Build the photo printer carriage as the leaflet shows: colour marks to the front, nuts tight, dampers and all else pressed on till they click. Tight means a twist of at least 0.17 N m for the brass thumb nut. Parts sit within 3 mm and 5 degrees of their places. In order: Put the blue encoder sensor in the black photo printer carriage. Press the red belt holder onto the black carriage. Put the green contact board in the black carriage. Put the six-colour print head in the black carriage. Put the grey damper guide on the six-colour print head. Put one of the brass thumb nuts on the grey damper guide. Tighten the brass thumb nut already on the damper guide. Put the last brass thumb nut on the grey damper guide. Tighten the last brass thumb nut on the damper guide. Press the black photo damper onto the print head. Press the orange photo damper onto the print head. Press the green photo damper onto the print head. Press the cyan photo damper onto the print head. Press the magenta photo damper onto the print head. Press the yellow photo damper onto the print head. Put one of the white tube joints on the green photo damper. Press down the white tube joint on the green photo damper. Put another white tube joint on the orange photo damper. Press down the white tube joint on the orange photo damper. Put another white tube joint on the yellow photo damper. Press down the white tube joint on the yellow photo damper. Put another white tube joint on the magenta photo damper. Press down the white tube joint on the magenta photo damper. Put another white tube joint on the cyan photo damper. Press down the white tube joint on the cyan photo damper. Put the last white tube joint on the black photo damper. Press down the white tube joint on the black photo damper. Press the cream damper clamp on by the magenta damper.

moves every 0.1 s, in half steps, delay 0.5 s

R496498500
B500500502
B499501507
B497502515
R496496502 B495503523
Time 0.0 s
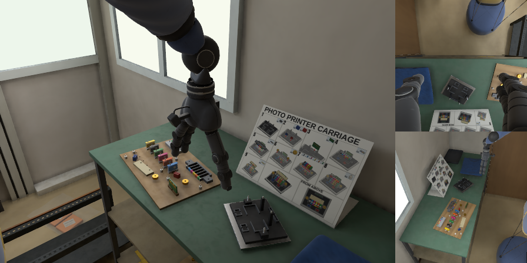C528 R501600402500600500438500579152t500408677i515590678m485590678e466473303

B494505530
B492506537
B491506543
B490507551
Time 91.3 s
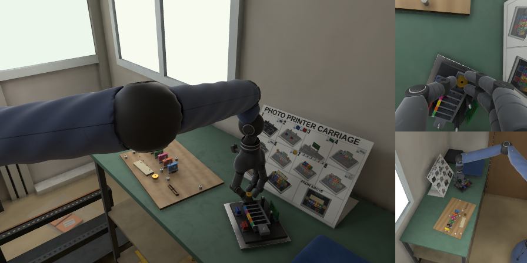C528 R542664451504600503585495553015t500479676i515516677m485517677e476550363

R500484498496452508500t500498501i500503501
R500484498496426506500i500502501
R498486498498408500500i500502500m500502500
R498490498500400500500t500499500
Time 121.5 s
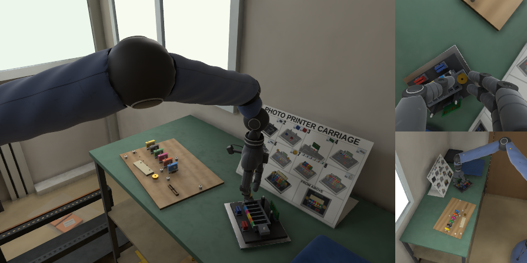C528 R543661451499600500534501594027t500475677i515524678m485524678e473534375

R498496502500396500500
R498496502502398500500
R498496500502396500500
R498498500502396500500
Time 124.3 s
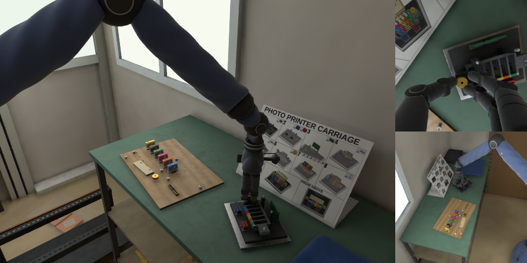C528 R543665453499600499477499403016t500481675i515523678m485516676e456507417

R496496510502606498500t500516492i500486494m500482493
R496496512502606500500t500516493i500486495m500481494
R496496510502606500500m500480493e531554455
R496498508502606498500i500497499m500478492
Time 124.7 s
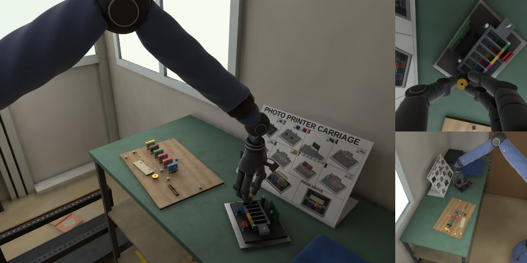C528 R544665452500600499422499437017t500481675i515523678m485519677e460510407

R496498506500606498500
R498498508500606498500t500514494i500498500m500476491
R500498508500606498500
R500498508500604498500t500515494i500499500m500477492
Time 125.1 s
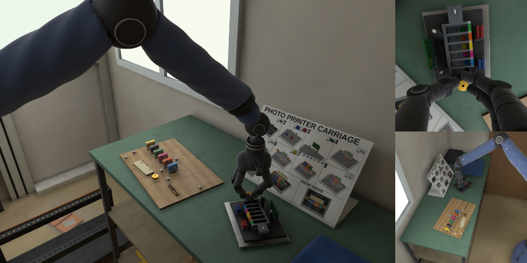C528 R544665451500600499401500511006t500487673i515507673m485523678e465515395

R502500506500606498500
R502498506500606498500
R502498504500606498500
R502500502500606498500
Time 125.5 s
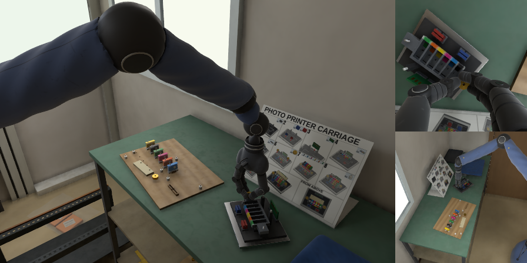C528 R543665451500600500438500579004t500488673i515504672m485524679e469524384

R502500502500606498500t500516493i500500501m500477492
R502500502500604498500
R504500502500606498500
R504500500500604498500t500515493i500502501m500479492
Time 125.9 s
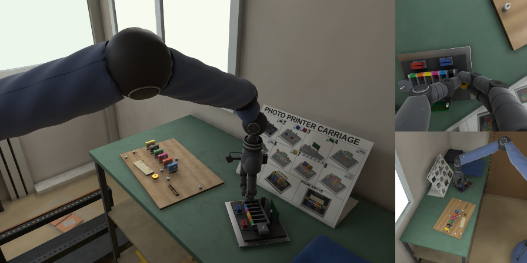C528 R542664452499600499513501599003t500488674i515503672m485524679e473534377

R504498498500596498500t500513494i500504502m500480493
R504498496500560498500i500506502m500481493
R504498494500522498500t500512495i500507503
Ri500508504
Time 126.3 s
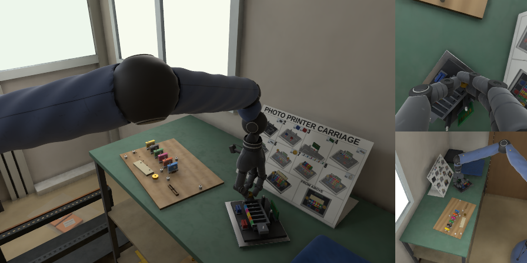C528 R542664452499600500579501561000t500488674i515500671m485521679e476543372

Rt500511495
Rt500508497i500506503m500485495
Rt500503499i500502501m500495499
Rt500499500i500501500m500501500
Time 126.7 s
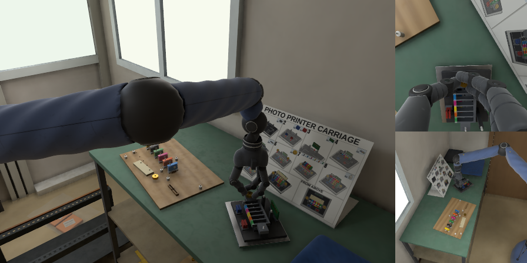C528 R542665453499600500600501503000t500488674i515499671m485522679e477551369

Rt500498500i500503500m500502500
Rt500498500i500505501m500503500
Rt500497500i500507501m500504500
Rt500491501i500519505m500504499
R502496492t500492502i500529508m500503499
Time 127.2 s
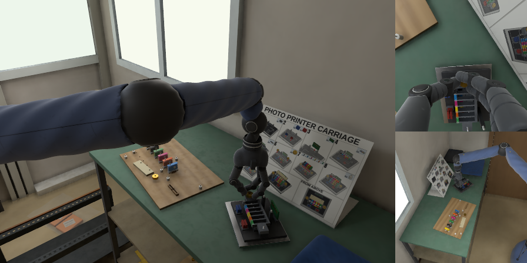C528 R542665453499600500600501501001t500487674i515498671m485523680e477551369

Rt500494502i500535510m500502499
Rt500497501i500536509m500497499
Ri500534508
Ri500516504m500497500
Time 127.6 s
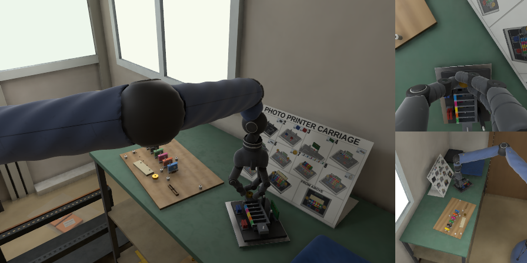C528 R542665453499600500600501500006t500483674i515498669m485525679e477551369

Ri500493500
Ri500486499
Ri500488498m500499500
hold
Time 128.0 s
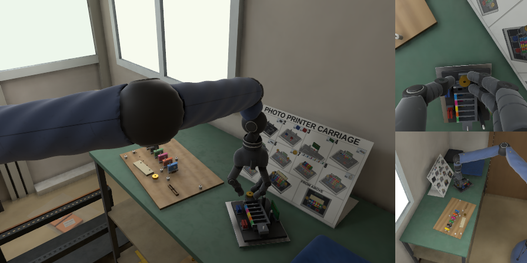C528 R542664452499600500600501500030t500475676i515529678m485526678e477551369

hold
R496498502
hold
hold
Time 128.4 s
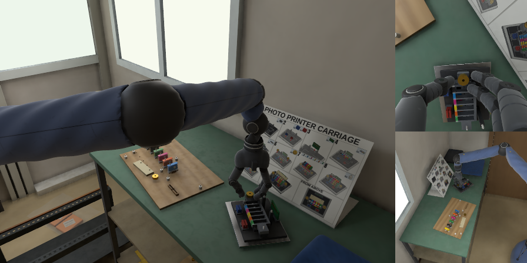C528 R543665452499600500600501500029t500475676i515528679m485524678e477551368

hold
R492476504e499486520
R484458508500494500500e493460522
R468460513500470500500e491456520
R455474519500448500500
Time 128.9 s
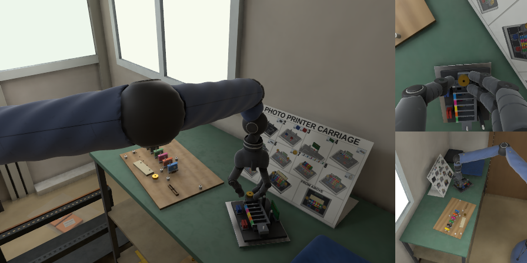C528 R542665452499600500600501500027t500475676i515525678m485524678e477551369

R451482523500436500500
R451488523500434502500
R449490523500432502500
R449490523500434500500
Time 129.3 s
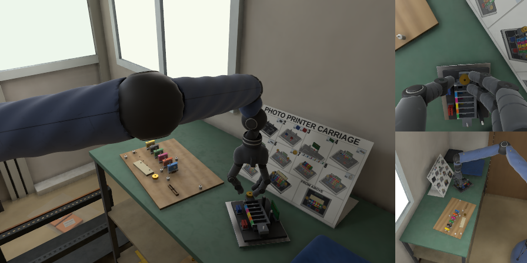C528 R541661453499600500600501502027t500475676i515525678m485524678e476546369

R449492523500434500500
R449494521500434502500
R449496523500434502500
R449496523500434502500
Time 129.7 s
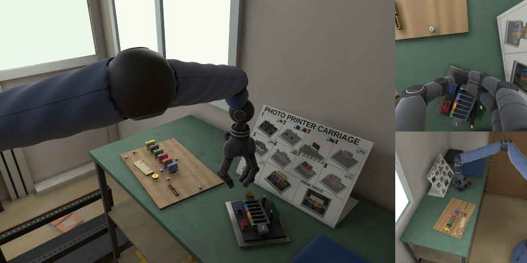C528 R532657458500600500589500545027t500475676i515525678m485524678e474538370

R449496523500434500500
R447498522500434500500
R447498520500434502500
R449498521500434502500e497490524
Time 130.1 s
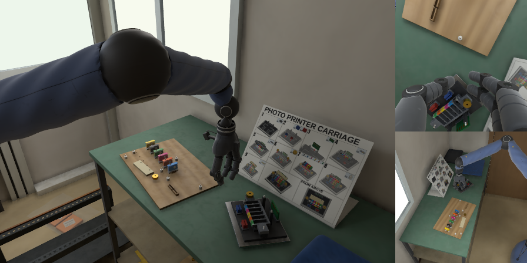C528 R521655462500600500556500583027t500475676i515525678m485524678e472531372

R449498521500434500500
R451500523500436500500
R449500523500434502500
R449500521500434502500
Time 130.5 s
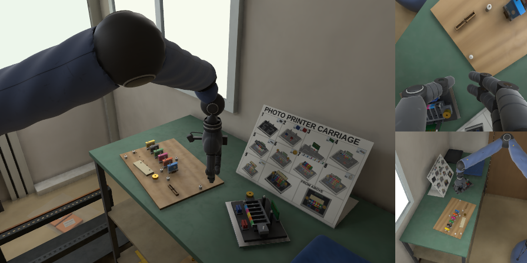C528 R510655468501600500508500600027t500475676i515525678m485524678e469525375

R449500521502434500500
R449502521500434500500
R451502521500434502500
R451502523500434502500
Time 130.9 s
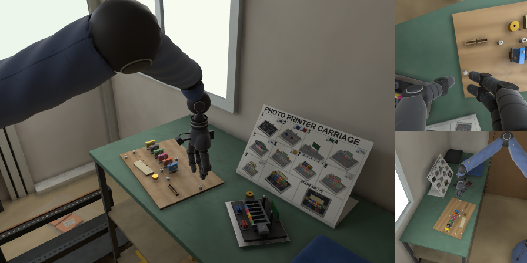C528 R500655472501600500459501591027t500475676i515525678m485524678e468520379

R451502521500434500500
R449504521502434500500e497498530
R449504521502436502500e497502530
R451506521500434502500e495498534
